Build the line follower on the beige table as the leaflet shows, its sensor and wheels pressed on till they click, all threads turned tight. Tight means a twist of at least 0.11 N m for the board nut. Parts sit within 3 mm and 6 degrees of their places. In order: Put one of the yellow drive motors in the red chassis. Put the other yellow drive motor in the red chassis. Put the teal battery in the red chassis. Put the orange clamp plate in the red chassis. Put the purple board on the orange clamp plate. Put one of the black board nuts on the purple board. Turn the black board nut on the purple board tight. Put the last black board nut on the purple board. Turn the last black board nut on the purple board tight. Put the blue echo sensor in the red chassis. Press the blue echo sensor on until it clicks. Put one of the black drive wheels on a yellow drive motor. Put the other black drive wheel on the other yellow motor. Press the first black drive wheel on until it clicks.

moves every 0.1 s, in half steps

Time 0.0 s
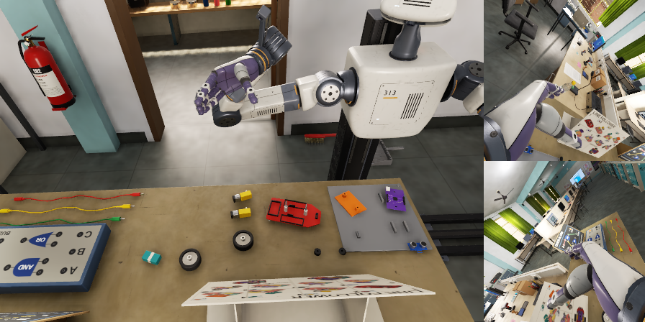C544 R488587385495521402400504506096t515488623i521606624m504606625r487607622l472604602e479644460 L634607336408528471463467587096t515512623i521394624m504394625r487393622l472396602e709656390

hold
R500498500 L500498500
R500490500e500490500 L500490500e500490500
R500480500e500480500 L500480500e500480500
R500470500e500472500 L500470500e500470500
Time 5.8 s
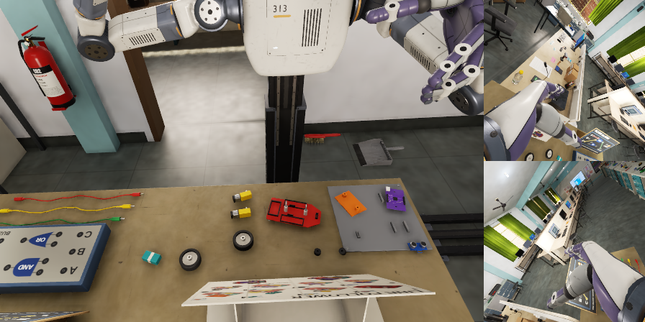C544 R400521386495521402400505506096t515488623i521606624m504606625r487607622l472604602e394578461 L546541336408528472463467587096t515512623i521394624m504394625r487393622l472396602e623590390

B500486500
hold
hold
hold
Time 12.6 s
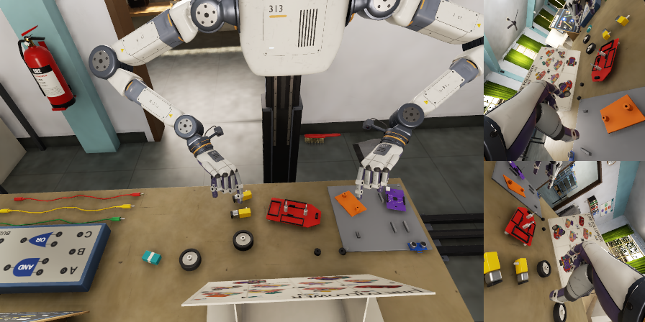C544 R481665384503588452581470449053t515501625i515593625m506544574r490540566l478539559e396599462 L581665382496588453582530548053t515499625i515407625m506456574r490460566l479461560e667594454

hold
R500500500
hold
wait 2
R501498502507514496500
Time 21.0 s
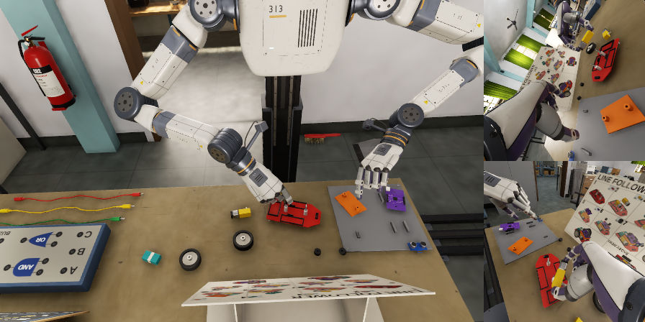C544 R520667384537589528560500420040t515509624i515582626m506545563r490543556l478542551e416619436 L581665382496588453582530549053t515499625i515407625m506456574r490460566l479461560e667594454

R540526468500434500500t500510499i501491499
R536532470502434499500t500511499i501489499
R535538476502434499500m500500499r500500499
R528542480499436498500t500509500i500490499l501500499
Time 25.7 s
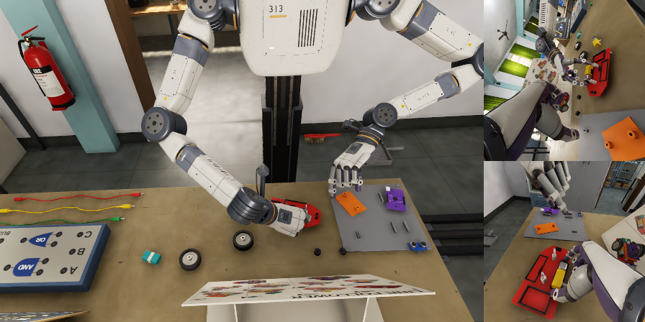C544 R527686377514587547596501470048t515503624i515588626m506544563r490543557l478542551e440623414 L561665384501586448589523540053t515499625i515407625m506456574r490460566l479461560e659608443

R494474501498500501500m500500506r500498506l500499504 L385504512492510486500
R485452502492500502500t500501500m500500506r500499503l500499502 L385506512493510488500
R462436506481500506500m500500506r500500502l501498504 L385508512493510488500
R437432510472500511500r500500502 L385510512493510488500e396566451
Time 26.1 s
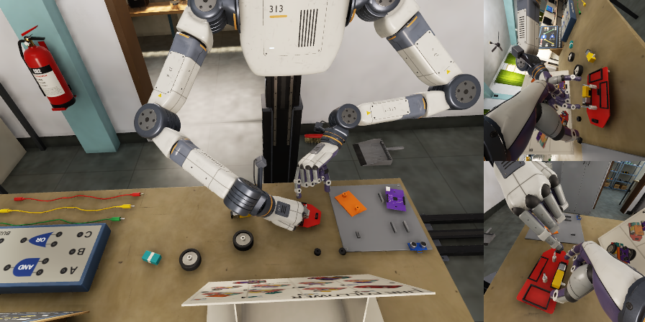C544 R524678377512590541596501471049t515503624i515590626m506544572r490540562l478540556e434620415 L539666386505583444593516532053t515499625i515407625m506456574r490460566l479461560e641624432

R415440516467498511500l501499503 L386510514491510489500e392556455
R403452520469498511500m500500501r500500502 L386512514491510489500
R397462521472500511500r500500502l501500502 L388516513491510489500
R397470521472500511500r500500502 L388520513491510489500
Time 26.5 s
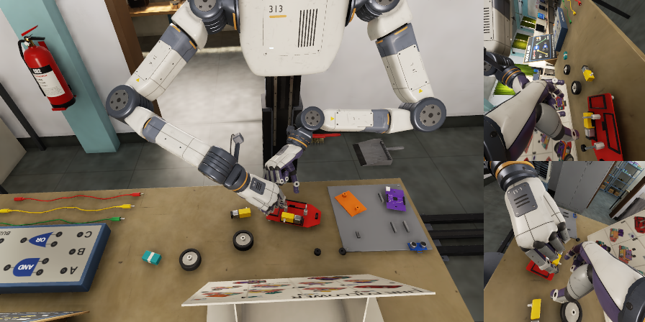C544 R506668380504598521596502470049t515503624i515590626m506544574r490540564l479539559e416610424 L517669388508579439596510525053t515499625i515407625m506456574r490460566l479461560e619634424

R394476521472498511500r500500502e421438568 L390526512490510490500e389528482
R393480522474498510500 L392534513490512490500
R392484520474500510500 L402544509489512488500
R393488522474500510500 L418552509489512488500
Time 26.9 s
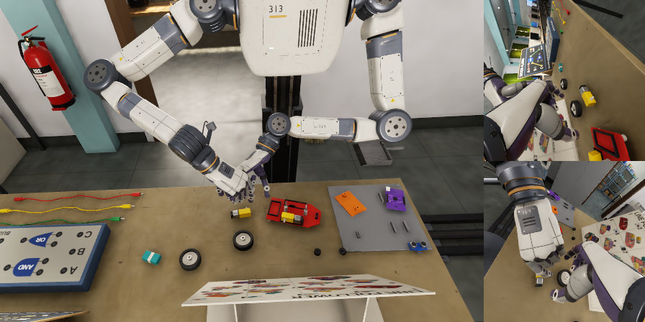C544 R484664383497600502595503470049t515503624i515590626m506544574r490540566l479539560e401597438 L496675390509574433598503518053t515499625i515407625m506456574r490460566l479461560e597639422

R392490520472500511500 L445554508491510492500
R391492523472498511500 L472550504
R393494522472498511500 L492532502
R394496521470500512500 L501514502500502500500
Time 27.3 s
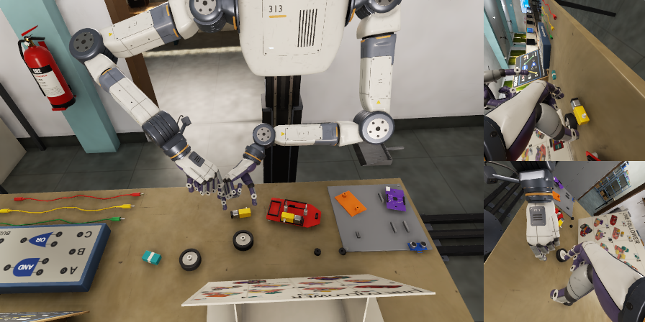C544 R463662386490598483595504470049t515503624i515590626m506544574r490540566l479539560e392582454 L488684391510571430599500513053t515499625i515407625m506456574r490460566l479461560e590641424

R396500520468500513500 L502502499
R405502519468500513500 L502500499
R422504516470500512500
R445506513475500509500
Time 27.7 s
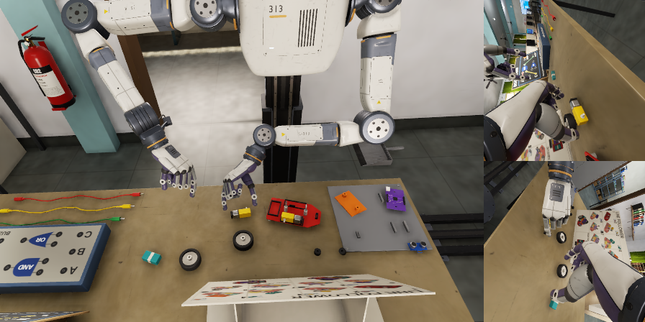C544 R444662389482591462595506469049t515503624i515590626m506544574r490540566l479539560e390567465 L488684391509570430599500513053t515499625i515407625m506456574r490460566l479461560e590641424

R473506506485498506500
hold
R499500498498500501500
hold
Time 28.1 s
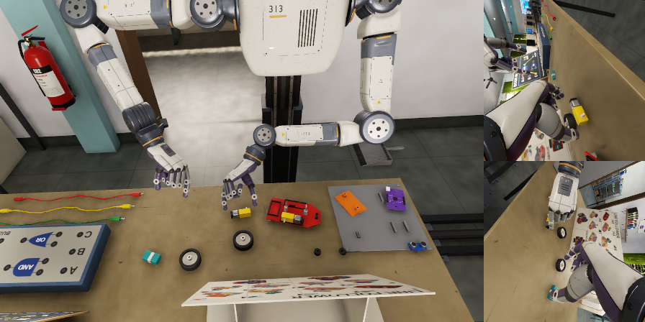C544 R440662390480588456595506469049t515503624i515590626m506544574r490540566l479539560e390564467 L488684391509570430599500513053t515499625i515407625m506456574r490460566l479461560e590641424

hold
hold
L500506500
L501514497
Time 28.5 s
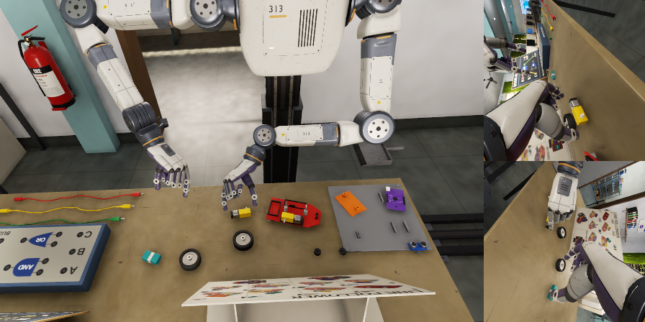C544 R440662390480588456595506469049t515503624i515590626m506544574r490540566l479539560e390564467 L488685391509571430599500513053t515499625i515407625m506456574r490460566l479461560e590641424

L501518497
L501518497501500502500
L499516498e499498498
L501518497
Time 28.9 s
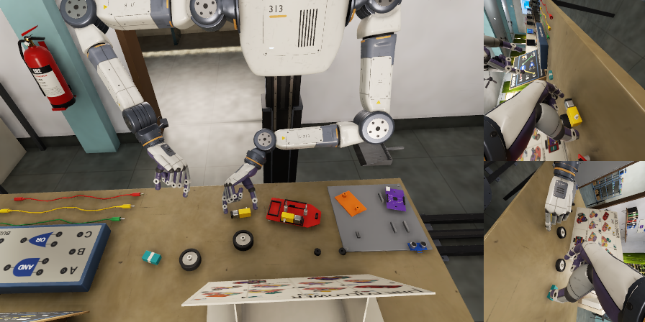C544 R440662390480588456595506469049t515503624i515590626m506544574r490540566l479539560e390564467 L488689390509571430599500513053t515499625i515407625m506456574r490460566l479461560e590641425

L501514497
L501512497
L499508498
L499506498
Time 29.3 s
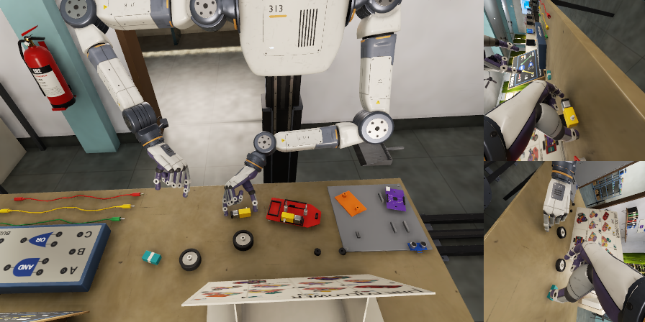C544 R440662390480588456595506469049t515503624i515590626m506544574r490540566l479539560e390564467 L488691390509571430599500513053t515499625i515407625m506456574r490460566l479461560e590641425

L500504500
hold
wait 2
Lt500490500i500511500
Lt500498500i500503500
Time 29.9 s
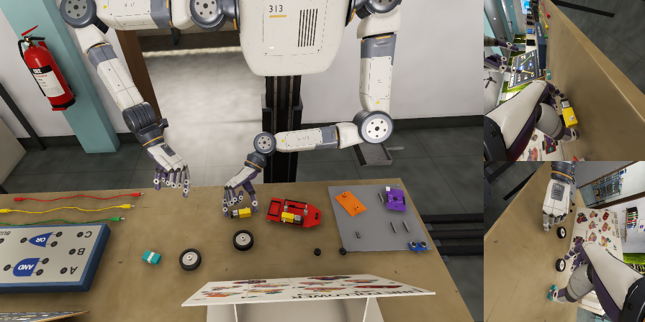C544 R440662390480588456595506469049t515503624i515590626m506544574r490540566l479539560e390564467 L488691390509571430599500513051t515498625i515409626m506456574r490460566l479461560e589641425

Lt500493500i500507500m500500498r500500498l500500498
Lt500498500i500504500m500500501r500500499l500499500
Li500504500m500500501r500500501l500500501
Lt500498500i500503500m500500501r500500501l500500501
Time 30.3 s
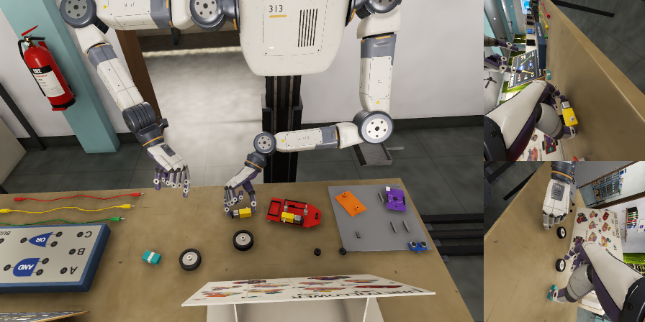C544 R440662390480588456595506469049t515503624i515590626m506544574r490540566l479539560e390564467 L488691390509571430599500513042t515493625i515416626m506456575r490460566l479461560e590641425

Li500499500
hold
Lt500498500i500504500m500500499r500500499
Lt500492500i501511500m500500497r500500497l500500498
Lt500487499i501516499l501500497
Li501513499m500500497r500500497
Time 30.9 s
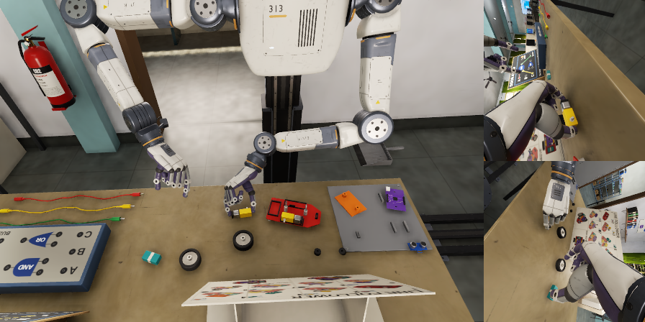C544 R440662390480588456595506469049t515503624i515590626m506544574r490540566l479539560e390564467 L488691390509571430599500513039t515492625i515418626m506456572r490460564l478461558e590641425

Lt501485498i501514498m500500497r500500497l501499497
Lt501485499m500500497r500500497
Lm500500497r500500497l500500498
Lt500489500i500511499m500500497r500500497l500500498
Lt500491500i500509500m500500497l500500498
Lt500492500i500507500m500500497r500499497l500499498
Lt500492500m500500497l500499498
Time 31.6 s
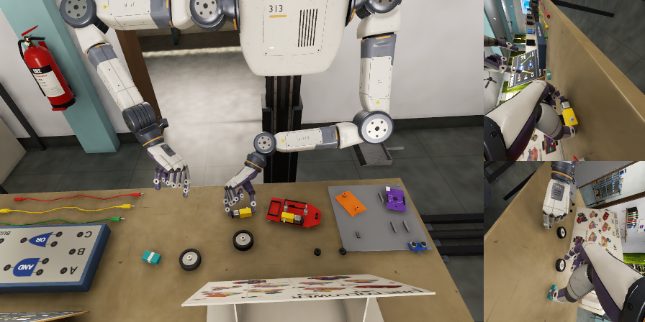C544 R440662390480588456595506469049t515503624i515590626m506544574r490540566l479539560e390564467 L488691390509571430599500513040t515491625i515418626m506456565r490460558l478460553e590641425

Lt500489499i501510499
L500490500505498502500t501486499i502513499m500499498r500499499l500499499
L499474498515496503500t501485499i502514499
L500464496532492505500i501514498r500499499
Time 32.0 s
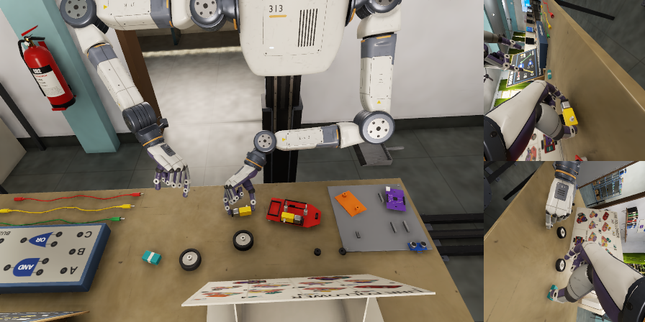C544 R440662390480588456595506469049t515503624i515590626m506544574r490540566l479539560e390564467 L488688390509575435599501514039t515491625i516418626m506455563r490459557l478459551e590641424

L500468496550488506500t500487499r499499499
L500478496561484511500t500488499i500513498
L498484497568484514500t501489499i501511499r500499499e504482470
L499490498569484516500t501490500i501509500e508482473
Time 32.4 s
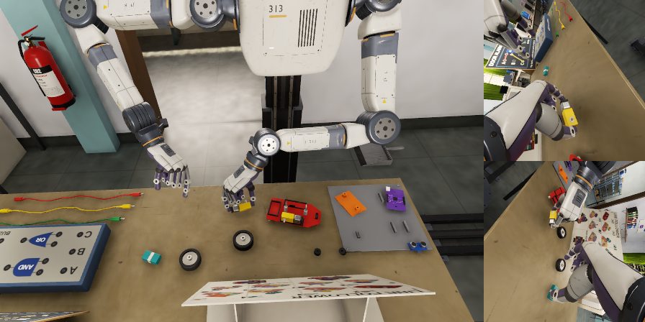C544 R440662390480588456595506469049t515503624i515590626m506544574r490540566l479539560e390564467 L488685391507596472597500525040t515492624i515419625m506455563r490458556l478458551e590638419

L501492497567484517500t500492500i501507500r500499500e509486479
L502496499566482520500t500493500i501506500m500500501r500500501e511492487
L503500498567482522500t500492500i501507500l501500501
L503504498567482524500t500489499i500510499
